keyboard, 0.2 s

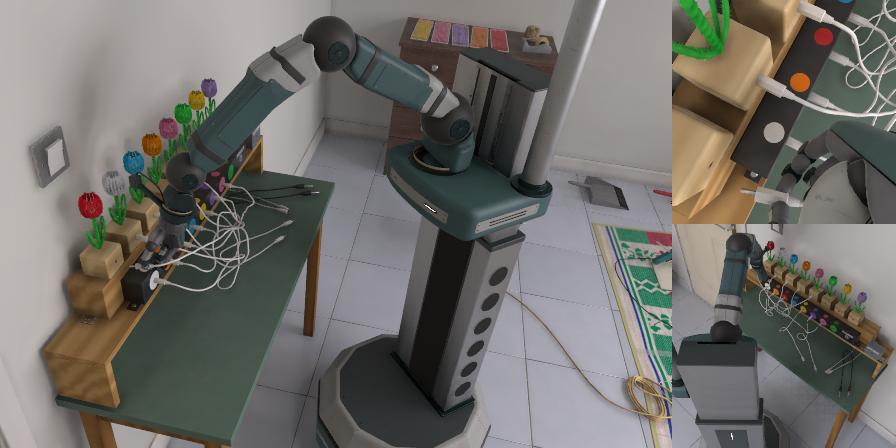R -330 797 886, -46 64 -62, 17 75 64, 0, tips 17 34 106, 20 55 108, 6 45 62. Base. Camera 1040, 4 59 81, 100 -7 0

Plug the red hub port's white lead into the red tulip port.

> a13 w2 e2 x1
